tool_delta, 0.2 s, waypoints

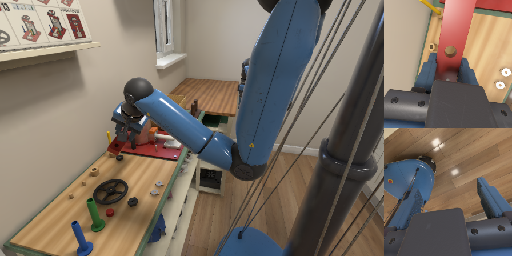R 309 415 1089, 0 100 0, 53 0 85, 94. L -226 334 590, -41 80 45, 87 49 -9, 38. Base. Camera 557, 0 47 88, 100 -1 0

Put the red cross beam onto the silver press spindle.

R500500500 L557471504502509499462 B500500500
